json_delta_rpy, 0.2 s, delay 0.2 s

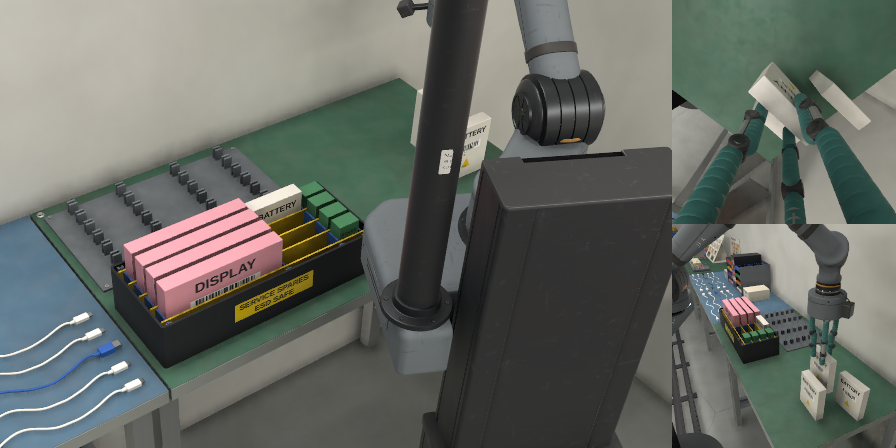R 602 -68 170, 1 0 -100, 90 43 1, 38. Base. Camera -936 491 1187, 75 -18 -64, -19 -98 6

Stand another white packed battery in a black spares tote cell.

{"arm": {"position": {"x": -27.6, "y": 31.6, "z": 29.0}, "rotation": {"roll": 0.0, "pitch": 0.0, "yaw": 0.5}, "grip": 0.22}}
